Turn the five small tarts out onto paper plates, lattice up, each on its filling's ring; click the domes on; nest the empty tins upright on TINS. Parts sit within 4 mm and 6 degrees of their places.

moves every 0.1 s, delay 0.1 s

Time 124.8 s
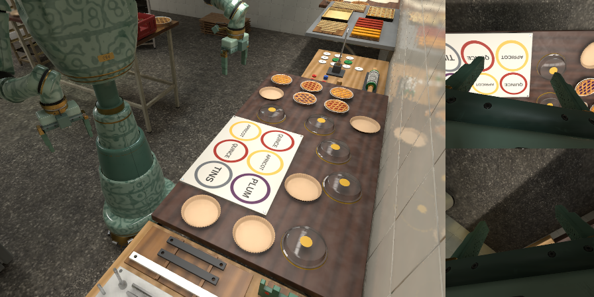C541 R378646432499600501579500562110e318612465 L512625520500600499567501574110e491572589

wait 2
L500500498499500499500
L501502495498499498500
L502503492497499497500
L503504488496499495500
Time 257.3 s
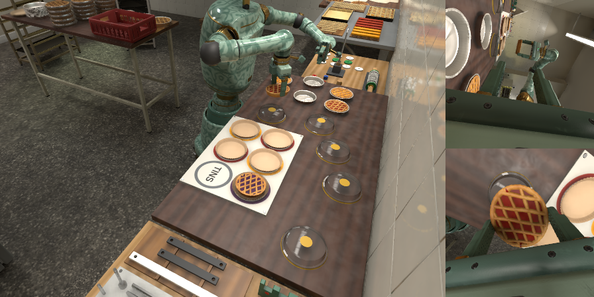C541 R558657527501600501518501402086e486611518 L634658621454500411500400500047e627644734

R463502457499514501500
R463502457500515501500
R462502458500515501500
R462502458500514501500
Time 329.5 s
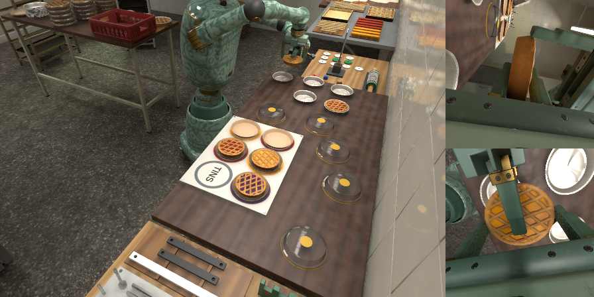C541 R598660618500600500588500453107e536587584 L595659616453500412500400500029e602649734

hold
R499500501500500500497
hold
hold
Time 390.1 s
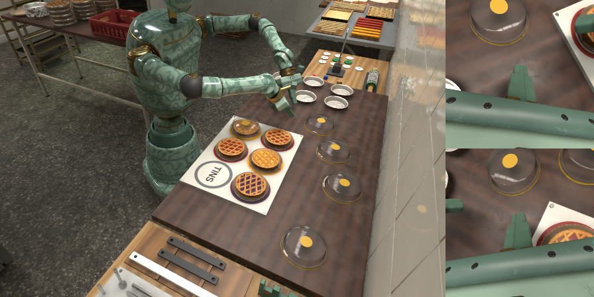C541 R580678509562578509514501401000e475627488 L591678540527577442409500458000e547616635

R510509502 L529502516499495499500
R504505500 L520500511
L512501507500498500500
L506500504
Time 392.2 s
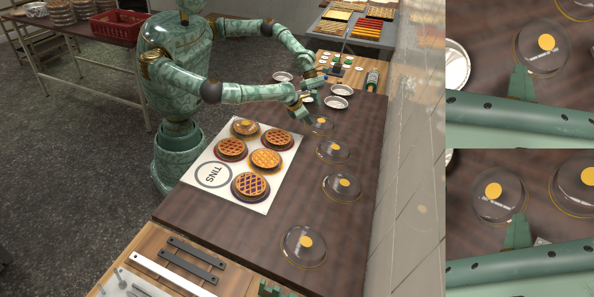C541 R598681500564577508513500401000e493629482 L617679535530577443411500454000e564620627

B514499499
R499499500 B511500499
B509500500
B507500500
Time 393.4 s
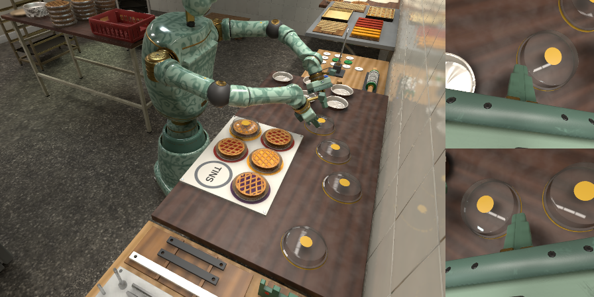C541 R604683497564577508513500401000e498631480 L622681532529577443411500454000e569621623

R502520502 L500519499
R502516503 L499515498
R501510503 L498509497
R501504504 L497504496
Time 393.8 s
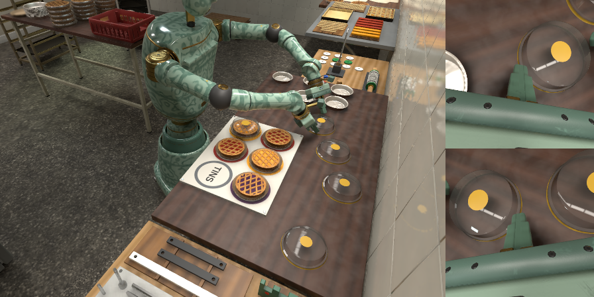C541 R605690498564577508513500401000e499635482 L622688530529577443411500454000e569625621

R501501505 L497501496
R502500505 L497500497
R502500505 L497499496
hold
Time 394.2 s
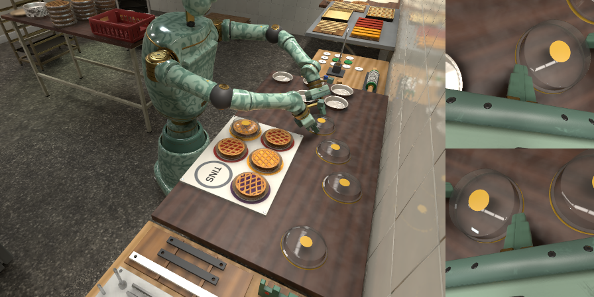C541 R606691499564577507512499401000e500635483 L621689530530577444411500454000e569625620

hold
hold
hold
R500497504 L497497497
R499494503 L497495497
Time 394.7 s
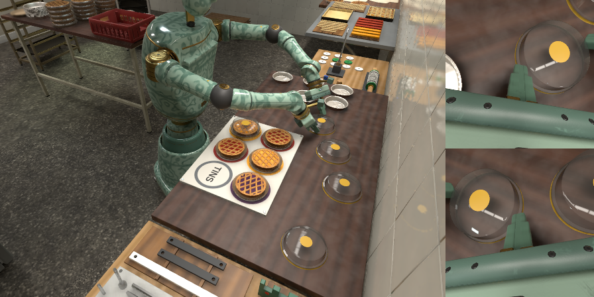C541 R606691499564577507512499401000e500635483 L621688529530577444411501454000e569625620

R497489502 L494490496
R493484500 L490485494499501500500
R487479497501500499500 L485479491499502500500
R480476493501501500500 L480476487
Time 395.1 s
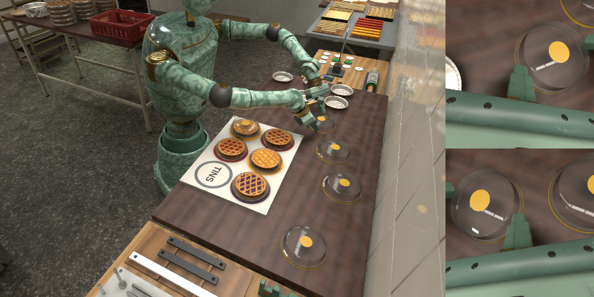C541 R603686498564577507512499401000e497631479 L619684528530577443411501454000e569621621

R473476489501502500500 L474476483500503500500
R467479486500502500500 L468479480500504500500
R463484484500502500500 L464484478499504501500
R461488483501503500500 L462488477499504501500
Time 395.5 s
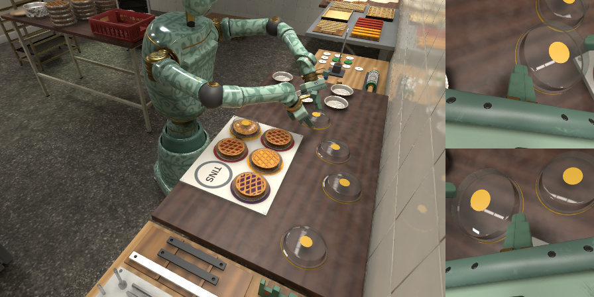C541 R591677493564577505508499400000e486624467 L608675521528577442410501457000e568614619

R461493483501503500500 L461493477500504500500
R460497482500503500500 L460497476500504500500
R459500482500503500500 L460500476499504500500e494493482
R459502482501503500500 L461502476499505500500e493494480
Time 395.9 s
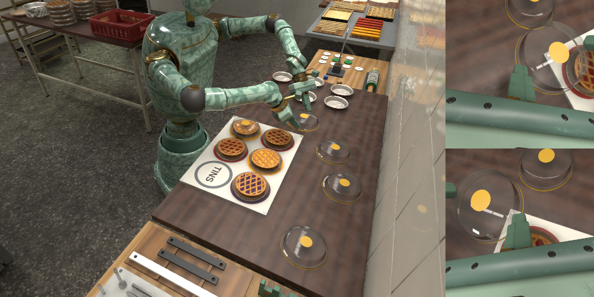C541 R574675484564576501503499400000e470623457 L592673512525577441408501462000e565609612

R459505482501503500500 L461504476499505500500
R461507482500503500500 L461506477500504501500
R465507484500502500500 L465506480500504501500
R471506487500502500500e471500493 L471506483
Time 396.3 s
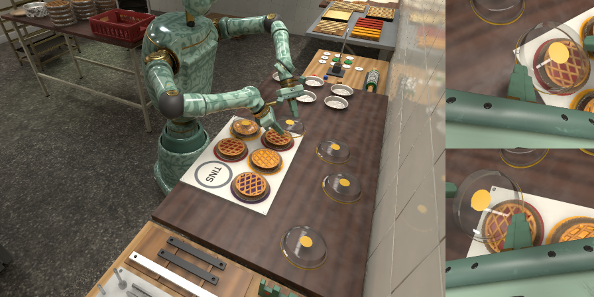C541 R557677476565576498497500400000e453624451 L576675503521577440406500467000e562609604

R479505491 L478505488499502500500
R487503495 L485503492499502500500
R494501499500500501500 L492501495
hold
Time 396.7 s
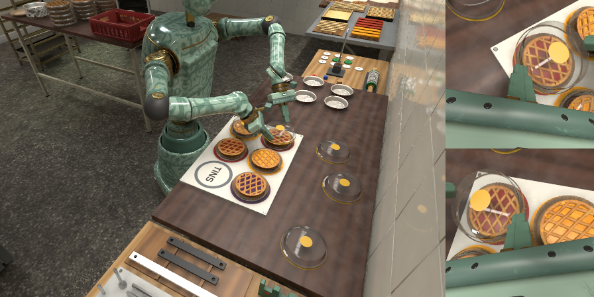C541 R549680472564577497495500400000e446624450 L569677499520577439405500469000e560609600

hold
hold
R500502504501499499500 L496503498
R500506504 L495506498
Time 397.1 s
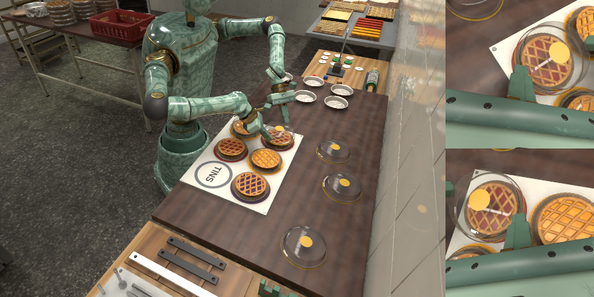C541 R548680472564577496495500400000e446624450 L569678499520577439405501469000e560610600

R501509504 L495509498
R502510504 L495510498
R501507504 L496508498
R501503504 L496504498
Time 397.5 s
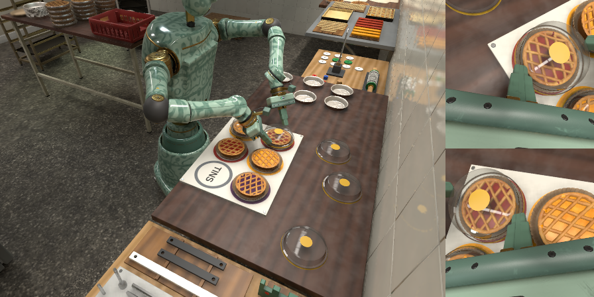C541 R548684472564577496495500400000e446626450 L569682499520577439405501469000e561612600

R500501502 L497501499
R499500501 L498500501
R498498499 L500499503
R497497497 L502497504
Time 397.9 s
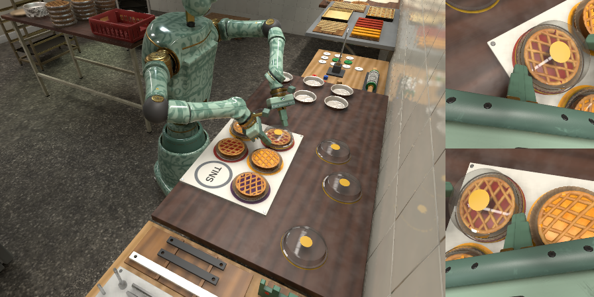C541 R548685472564577497495500400000e446627450 L569683500520577439405500470000e561613601

R497498497
hold
hold
hold
L500499501
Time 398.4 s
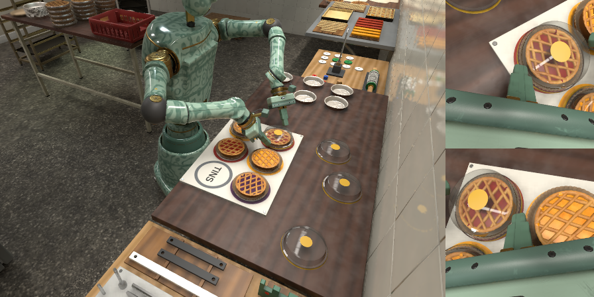C541 R547684471564577497496500400000e445627449 L569682501519576438405500470000e562612602

hold
L501499501
hold
L500499501
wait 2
R499494501 L499495500
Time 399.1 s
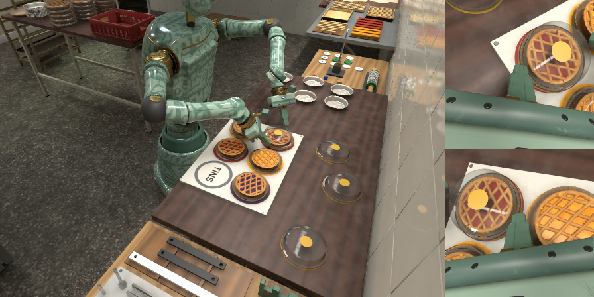C541 R547684471564577497496500400000e445627449 L570682501519576438405500470000e562612602

R500489501 L499490499501501500500
R503486504499497502500 L497487496502503500500
R508487507499493503500 L495488491503506501500
R512492511500490505500 L493493486505510501500
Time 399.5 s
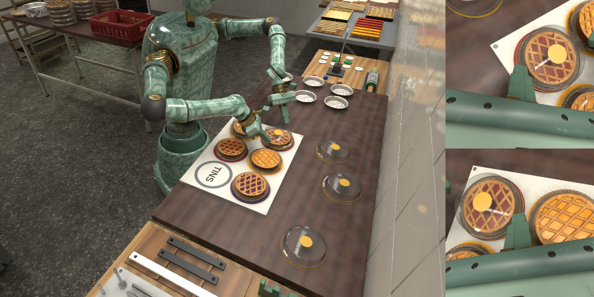C541 R548680472563578499499500400000e447624450 L569678500517578439404500473000e561610600

R514498513500489506500 L491499483506512502500
R512503512499491504500 L491504485504509501500
R508506509 L493506490502504500500
R503508505500499500500 L496508496
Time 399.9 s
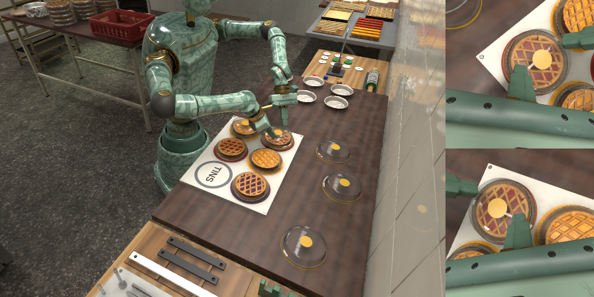C541 R553680477557582507513499401000e454623451 L566678493508582443401500486000e558614594

R501510502e504501501 L498510499500501500500
R501512501 L499512499
R501513501 L499513499
hold
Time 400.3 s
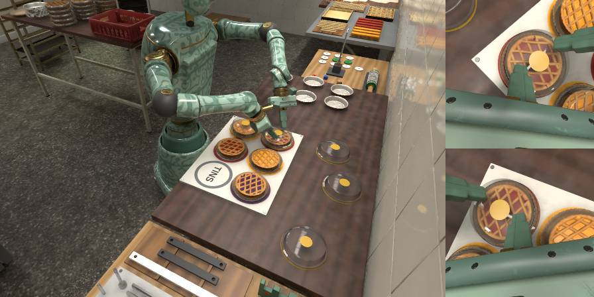C541 R554680477558581506513499401000e455623451 L565679492508581442401501487000e558615594

hold
R501511501 L499511499
R501508501 L499508499
R500502501 L499503500
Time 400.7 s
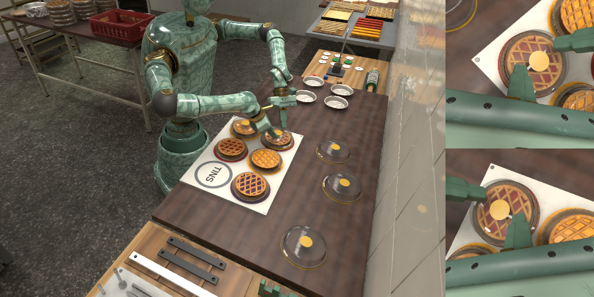C541 R554680477558581506513499401000e455623451 L565679492508581442401501487000e558615594

R501495502 L501497501
R503486503 L506491505500499501500
R507479504 L513485510499497500500
R516481508 L522487517499496499500
